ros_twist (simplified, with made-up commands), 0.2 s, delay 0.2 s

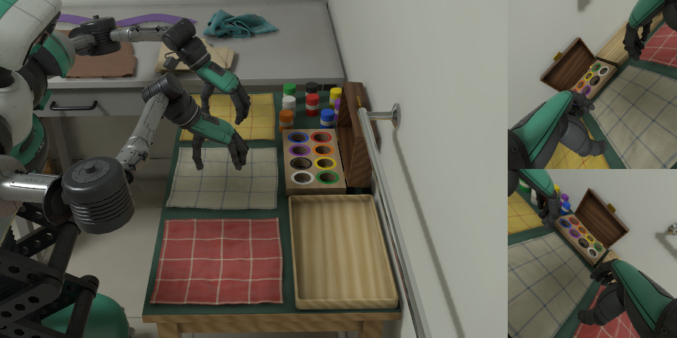R 522 41 116, 0 0 -100, 97 23 0, 65, tips 15 7 124, 21 86 125, 4 87 125, -12 86 122, -27 84 111. L 525 235 115, 0 -1 -100, -96 29 0, 65, tips 15 -7 124, 21 -85 125, 4 -87 125, -12 -86 122, -27 -87 109. Base. Camera 614 -1098 898, -1 82 -58, 100 0 -2

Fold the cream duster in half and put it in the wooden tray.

right_twist: {linear: {x: 0.008, y: 0.022, z: -0.123}, angular: {x: 0.00, y: 0.00, z: 0.00}}
right_gripper: {position: 0.051}
right_thumb: {thumb_x: 0.000, thumb_y: 0.032, thumb_z: 0.000}
right_index: {index_x: 0.000, index_y: -0.015, index_z: 0.000}
right_middle: {middle_x: 0.000, middle_y: 0.000, middle_z: 0.000}
right_ring: {ring_x: 0.000, ring_y: 0.000, ring_z: 0.000}
right_little: {little_x: -0.001, little_y: -0.017, little_z: 0.000}
left_twist: {linear: {x: 0.011, y: -0.007, z: -0.120}, angular: {x: 0.00, y: 0.00, z: 0.00}}
left_gripper: {position: 0.051}
left_thumb: {thumb_x: 0.000, thumb_y: -0.031, thumb_z: 0.000}
left_index: {index_x: 0.000, index_y: 0.015, index_z: 0.000}
left_middle: {middle_x: 0.000, middle_y: 0.000, middle_z: 0.000}
left_ring: {ring_x: 0.000, ring_y: 0.000, ring_z: 0.000}
left_little: {little_x: 0.001, little_y: 0.007, little_z: -0.002}
cmd_vel: {linear: {x: 0.000, y: 0.000}, angular: {z: 0.00}}
